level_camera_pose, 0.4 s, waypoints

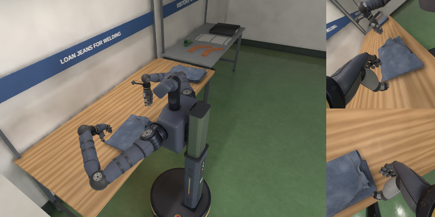R -183 1026 1315, -1 77 -63, 0 63 77, 62, tips 15 9 124, 21 85 126, 4 85 125, -12 86 122, -27 88 109. L -417 991 944, 7 98 16, -37 17 -91, 62, tips 15 -8 125, 21 -85 125, 4 -85 125, -13 -86 121, -28 -88 110. Base. Camera 1184, -3 63 77, 100 4 0
R454756579499577437500563577062t500500500i500500500m500500500r500500500l500500500 L396748486507598516463517409062t500500500i500500500m500500500r500500500l500500500 B500500500

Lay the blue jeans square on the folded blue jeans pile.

R452761575470577443536564567062m500500499 Lm499500500
